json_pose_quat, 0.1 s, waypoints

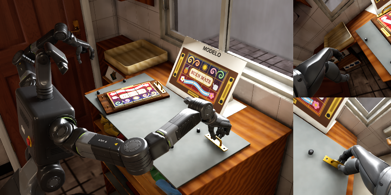R 593 -489 939, 0 0 -100, 100 -6 0, 5, tips 15 37 124, 24 56 126, 7 56 126, -10 40 60, -21 40 54. L 412 380 1034, 0 0 -100, -100 -9 0, 58, tips 15 -10 125, 24 -84 125, 7 -83 125, -10 -40 66, -21 -39 60. Base. Camera -168 -1196 1811, 44 71 -54, 83 -56 -7
{"right": {"position": [0.593, -0.489, 0.939], "rotation": [0.000, -0.728, -0.686, -0.001], "gripper": 0.005, "thumb": [0.015, 0.037, 0.124], "index": [0.024, 0.056, 0.126], "middle": [0.007, 0.056, 0.126], "ring": [-0.010, 0.040, 0.060], "little": [-0.021, 0.040, 0.054]}, "left": {"position": [0.412, 0.380, 1.034], "rotation": [0.000, 0.738, -0.675, -0.001], "gripper": 0.058, "thumb": [0.015, -0.010, 0.125], "index": [0.024, -0.084, 0.125], "middle": [0.007, -0.083, 0.125], "ring": [-0.010, -0.040, 0.066], "little": [-0.021, -0.039, 0.060]}, "base": [0.000, 0.000, 0.000]}

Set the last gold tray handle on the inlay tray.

{"right": {"position": [0.579, -0.455, 0.959], "rotation": [-0.001, -0.724, -0.689, 0.000], "gripper": 0.000, "thumb": [0.016, 0.047, 0.121], "index": [0.023, 0.051, 0.124], "middle": [0.006, 0.052, 0.123], "ring": [-0.010, 0.041, 0.058], "little": [-0.021, 0.040, 0.053]}, "left": {"position": [0.412, 0.380, 1.033], "gripper": 0.059, "middle": [0.007, -0.084, 0.125]}, "base": [0.000, 0.001, 0.000]}
